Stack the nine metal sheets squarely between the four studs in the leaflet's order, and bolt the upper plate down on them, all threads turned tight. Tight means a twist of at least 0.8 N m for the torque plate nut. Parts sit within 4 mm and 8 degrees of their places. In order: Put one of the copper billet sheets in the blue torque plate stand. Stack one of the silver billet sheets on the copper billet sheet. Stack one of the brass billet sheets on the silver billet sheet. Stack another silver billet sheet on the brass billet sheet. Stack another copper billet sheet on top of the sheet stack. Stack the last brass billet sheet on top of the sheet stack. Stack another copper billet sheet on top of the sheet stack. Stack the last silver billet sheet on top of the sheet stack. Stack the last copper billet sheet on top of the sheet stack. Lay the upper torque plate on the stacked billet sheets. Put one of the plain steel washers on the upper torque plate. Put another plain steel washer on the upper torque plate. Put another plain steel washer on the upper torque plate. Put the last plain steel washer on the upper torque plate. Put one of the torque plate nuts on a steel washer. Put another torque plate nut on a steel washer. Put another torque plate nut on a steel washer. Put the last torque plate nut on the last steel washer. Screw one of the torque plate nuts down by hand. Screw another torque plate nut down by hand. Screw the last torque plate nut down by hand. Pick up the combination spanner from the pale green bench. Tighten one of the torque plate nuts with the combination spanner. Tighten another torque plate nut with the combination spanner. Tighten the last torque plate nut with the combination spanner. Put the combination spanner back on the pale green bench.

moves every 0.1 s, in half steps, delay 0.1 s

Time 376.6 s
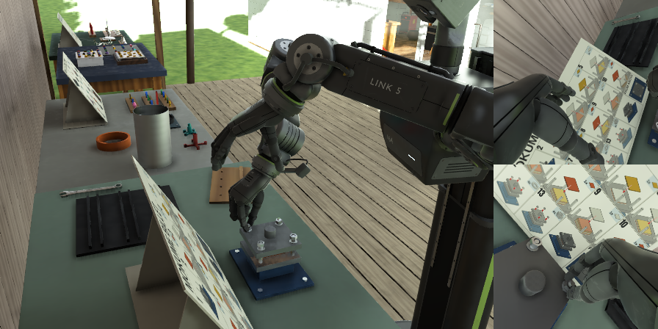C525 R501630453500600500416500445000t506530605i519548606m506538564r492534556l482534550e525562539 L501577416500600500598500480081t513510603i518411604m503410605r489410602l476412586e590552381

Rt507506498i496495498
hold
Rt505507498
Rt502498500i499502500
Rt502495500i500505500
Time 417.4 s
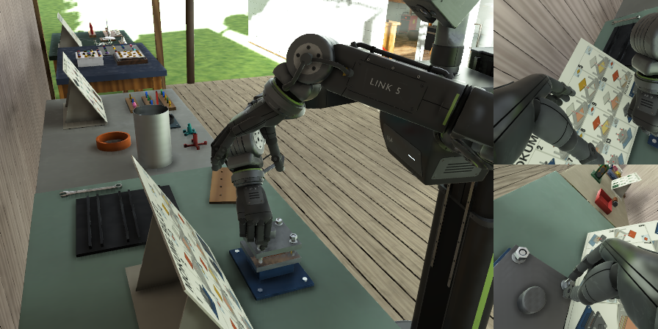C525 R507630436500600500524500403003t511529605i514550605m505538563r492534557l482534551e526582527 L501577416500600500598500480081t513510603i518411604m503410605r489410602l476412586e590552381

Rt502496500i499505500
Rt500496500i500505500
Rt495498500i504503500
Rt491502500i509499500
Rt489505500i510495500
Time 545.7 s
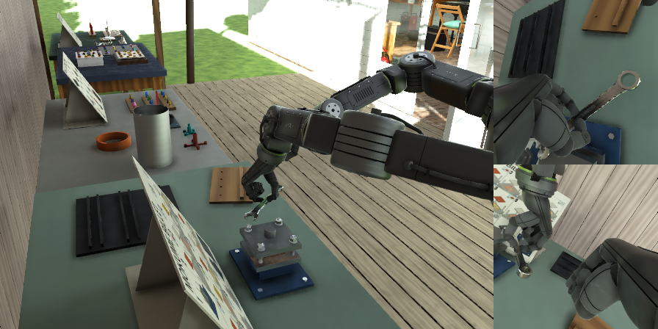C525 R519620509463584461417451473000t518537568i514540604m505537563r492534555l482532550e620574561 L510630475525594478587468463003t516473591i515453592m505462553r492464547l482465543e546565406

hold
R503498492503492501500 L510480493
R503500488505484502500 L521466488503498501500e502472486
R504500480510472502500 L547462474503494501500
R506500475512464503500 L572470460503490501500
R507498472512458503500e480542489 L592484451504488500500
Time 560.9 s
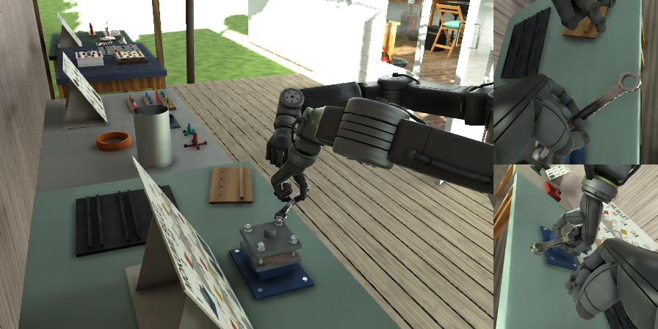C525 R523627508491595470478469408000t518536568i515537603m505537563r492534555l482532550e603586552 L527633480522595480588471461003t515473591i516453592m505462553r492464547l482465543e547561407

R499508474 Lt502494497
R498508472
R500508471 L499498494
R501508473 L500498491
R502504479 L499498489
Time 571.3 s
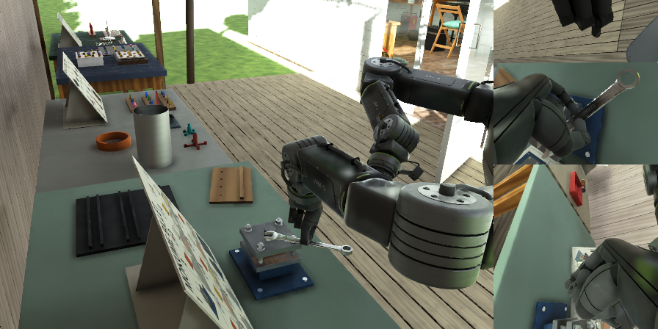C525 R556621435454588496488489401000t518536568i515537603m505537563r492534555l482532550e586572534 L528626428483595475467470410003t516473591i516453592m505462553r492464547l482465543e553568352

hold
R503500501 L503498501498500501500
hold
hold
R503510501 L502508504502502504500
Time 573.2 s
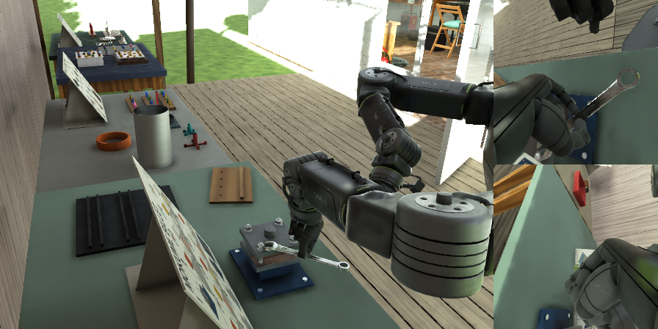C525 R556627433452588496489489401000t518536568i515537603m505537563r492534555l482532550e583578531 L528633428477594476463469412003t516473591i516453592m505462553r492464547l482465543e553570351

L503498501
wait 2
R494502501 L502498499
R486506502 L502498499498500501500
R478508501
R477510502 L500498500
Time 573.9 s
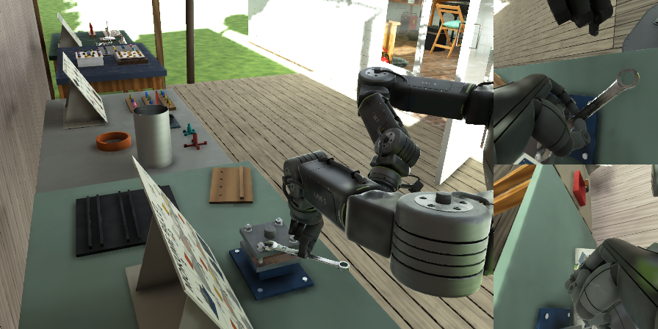C525 R555627433452588496489489401000t518536568i515537603m505537563r492534555l482532550e583578531 L528633428477594476463469412003t516473591i516453592m505462553r492464547l482465543e553570351

R476508500 L498498501
R478508501 L496498502
R485506500 L496498502
R494502501 L495498503
hold
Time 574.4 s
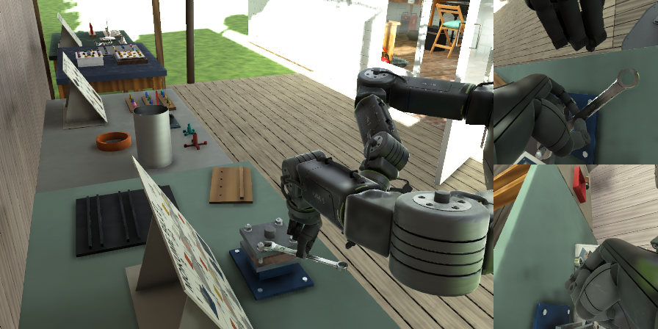C525 R550629433452588496489489401000t518536568i515537603m505537563r492534555l482532550e583578530 L527633428477594476463468412003t516473591i516453592m505462553r492464547l482465543e552570352

hold
hold
hold
L498500501
L493500503
L488502503
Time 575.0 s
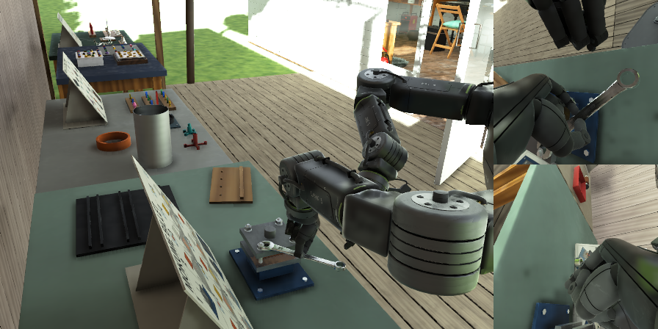C525 R549629433452588496489489401000t518536568i515537603m505537563r492534555l482532550e583578530 L526633428477594476463468412003t516473591i516453592m505462553r492464547l482465543e552570352

L488502503
hold
hold
hold
hold
hold
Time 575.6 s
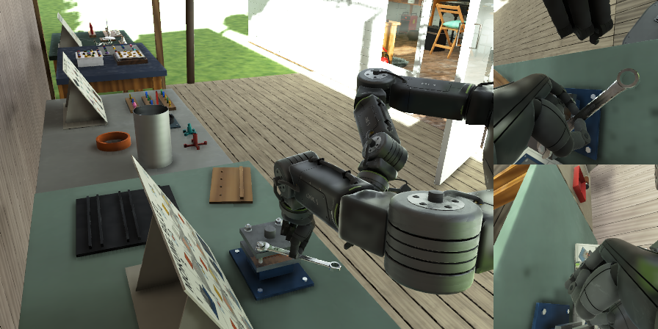C525 R549629433452588496489489401000t518536568i515537603m505537563r492534555l482532550e583578530 L524633429477594476463468412003t516473591i516453592m505462553r492464547l482465543e551571353

R492504488
R481508478502500499500
R474512468
R473510466
R480506465
R486502469
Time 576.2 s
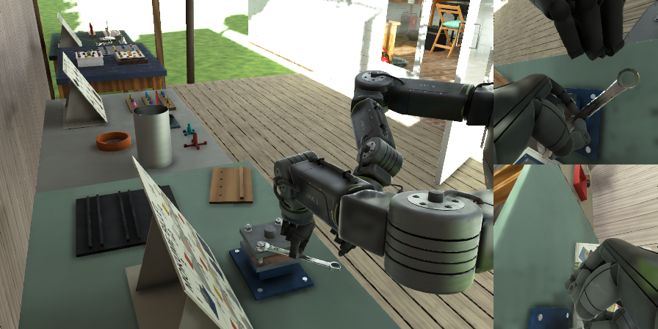C525 R545631429453588496488490401000t518536568i515537603m505537563r492534555l482532550e580579525 L524633428477594475463468412003t516473591i516453592m505462553r492464547l482465543e551571353

R490498474499502503500 L502498499500502500500
R493498479499508503500 L501498497500506500500
R494498478498514501500 L500498496500508500500
R494500477500520500500e487514466 L499498494500512500500
R493498475500520500500e487512466 L499498494500514500500
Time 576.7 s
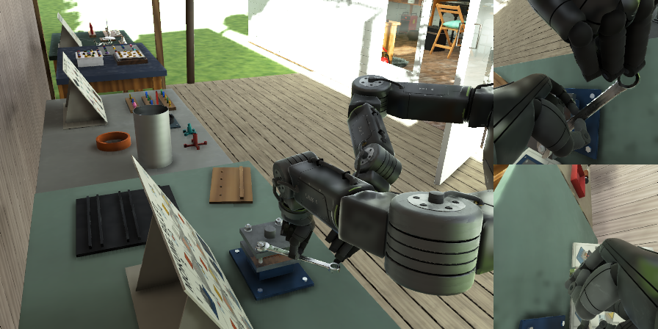C525 R542631423452588498485489402000t518536568i515537603m505537563r492534555l482532550e577581520 L523633428477594476461468413003t516473591i516453592m505462553r492464547l482465543e552571353

R492498477501520502500e488508468 L498498492500514500500
R493498479500518500500 L498498492500514500500e499500503
R493498481500516500500 L497498493500514500500
R493498481500516500500 L497498493499516503500
R493500481499516503500 L497500493499516503500
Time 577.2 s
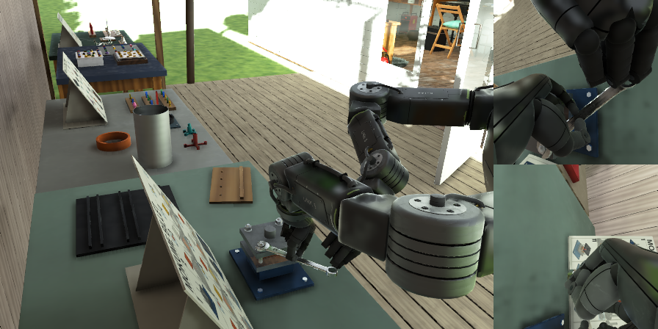C525 R540631419453588505472490405000t518536568i515537603m505537563r492534555l482532550e575582512 L523633427475594479453469418003t516473591i516452592m505462553r492464547l482465543e552571353

R490500483499516503500i499502501 L497500493500514500500
R492500482501516502500i499503501 L497500493500514500500
R490498483500516500500 L497498493500514500500
R490498483500516500500i499504501 L497498493500516500500
R490498483500516500500i499505502 L497498493500514500500
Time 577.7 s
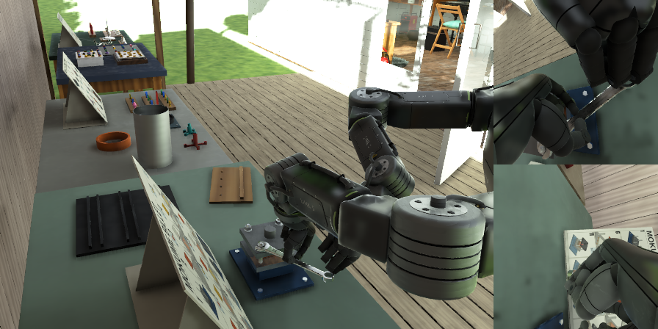C525 R538631415453588510461490408000t518536568i515536603m505537563r492534555l482532550e573584506 L521633425472594481444468423003t516473591i516452592m505462553r492464547l482465543e552572352

R490498483500516500500i499506502 L497500493500514500500
R487500482501514502500 L496500491500514500500
R487500482499514503500i498507502e497520470 L497500493500516500500
R489498485499512503500e499524474 L497500493500512500500
R491498489500510500500i498508503e501530484 L497498495500510500500
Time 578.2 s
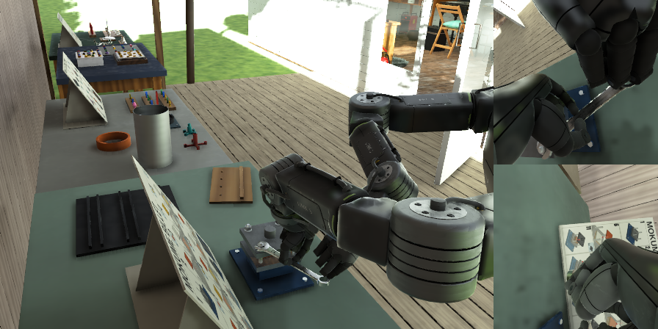C525 R536631412454588515451490413000t518536568i515535603m505537563r492534555l482532550e572586500 L520633424470594485436468430003t516473591i516452592m505462553r492464547l482465543e552573352

R494498492500506500500i498509503
Ri498510503
hold
Ri498512503
hold
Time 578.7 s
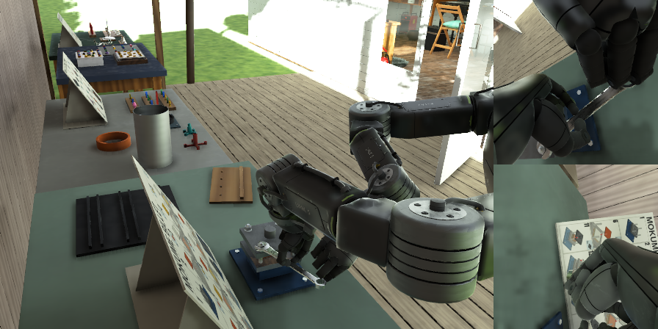C525 R535631410455588517447490416000t518536568i515536603m505537563r492534555l482532550e572589498 L520633423470594486433469432003t516473591i516452592m505462553r492464547l482465543e552573352

hold
R509498509500492500500i497512503e505514520 L503500503500496500500
R517498518500482500500i497513504e510526535 L504500505500492500500
R523498527500474500500i497513503 L507500506500490500500
R523500531500472500500i497514503 L507500506500490500500
R520498528500476500500i498510502 L507498506500490500500
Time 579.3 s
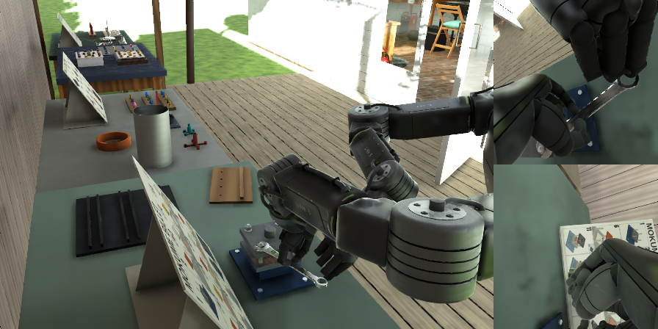C525 R537631413454588513455490411000t518537568i514544606m505537563r492534555l482532550e573592502 L520633423470594485436469430003t516473591i516452592m505462553r492464547l482465543e552573352

R517500523500480500500i499506501 L507498506498492501500t500494498i500505497
R513498514i501494499
Ri501492498
Ri501493498
hold
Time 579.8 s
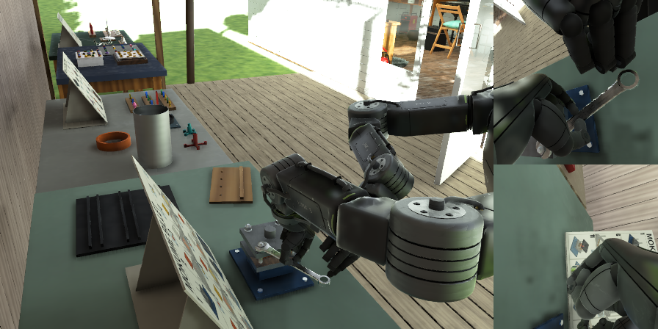C525 R539631416452588508465490407000t518537568i514543605m505537563r492534555l482532550e575592509 L521634424471594483439468427003t516473591i515453592m505462553r492464547l482465543e552572352

hold
R516490492i500499500 L506496499
R532478483 L512496497
R548468471 L519496493
R557464465 L524494491
R562462463 L524484489
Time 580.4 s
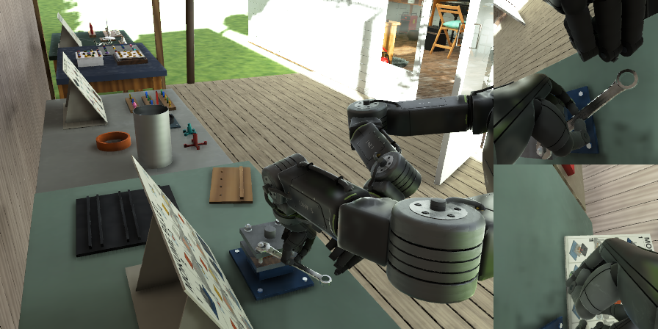C525 R543629414453588508465490407000t518537568i514540605m505537563r492534555l482532550e574591507 L522633423471594483439468427003t515473591i515453592m505462553r492464547l482465543e552572352

R562460463e489476461 L520474491
R557464467e489464466 L515476495
R549470473e490452465
R532480483e493462481
hold
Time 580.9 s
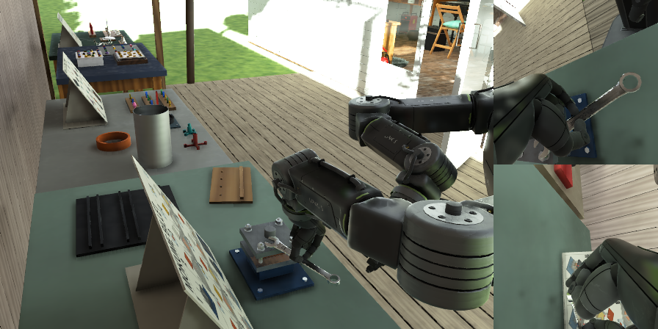C525 R554621406452588508465490407000t518537568i514540605m505537563r492534555l482532550e572586499 L525630422471594483439468427003t515473591i515453591m505462553r492464547l482465543e554571349

hold
R504498500
hold
Lt501494496i501504499
R504494514499502498500e501492513 L503488501503496501500
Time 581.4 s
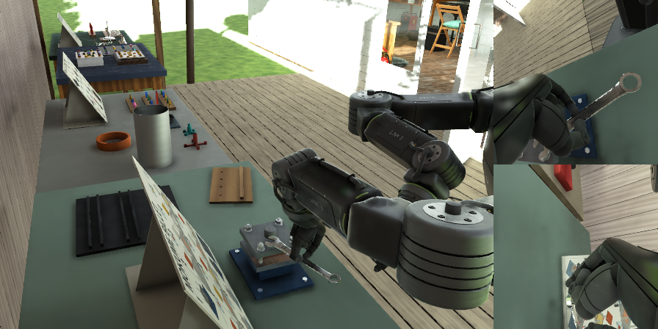C525 R556620405453588508465490407000t518537568i514540605m505537563r492534555l482532550e572583498 L525630422471594483439468427003t515473591i515453591m505462553r492464547l482465543e554571349

R507484534497506497500e503468530 L503470501503488501500
R511472563495512494500e510436555 L503456501504478500500
R517462589493518490500e519420579 L503454501505466497500e511482486
R519452608492524486500e531408596 L502460499507458497500e514484483
R522448620492526484500e543422608 L501470497507452497500e515486480
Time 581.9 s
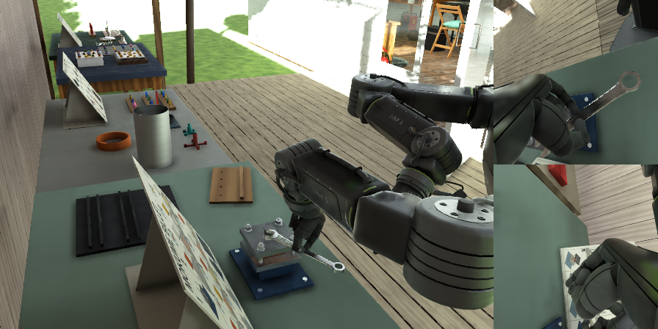C525 R558616415456590508459488410000t518537568i514540605m505537563r492534555l482532550e573575505 L525624421474595482449470419003t515473591i516453592m505462553r492464547l482465543e555569347

R522446624492528484500e553442615 L501478497509450496500e515492480
R523446626492526484500e563462618 L501482497509450496500
R521444627491528484500 L501484497509450496500
R521444627492528484500 L501486497508450498500
R523444628492528484500 L501488497508450498500
